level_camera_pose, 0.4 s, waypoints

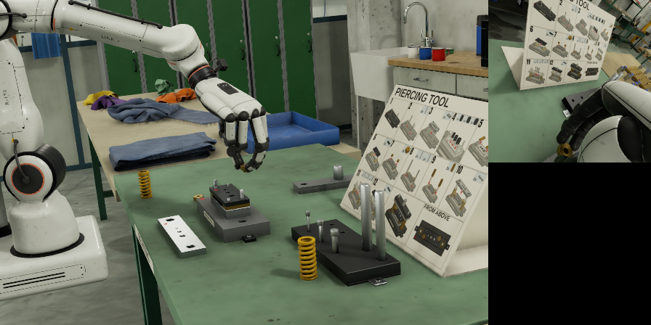R -24 337 1355, 2 100 0, 78 -1 -63, 15, tips 22 46 176, 34 81 178, 8 84 178, -15 60 80, -31 59 73. Base. Camera 469, -2 24 97, 100 9 0
R494584589502600500578499437015t500500500i500500500m500500500r500500500l500500500 B500500500

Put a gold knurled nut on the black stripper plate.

R482583594501600500550499413001t501512497i499494498m500495498l501499501
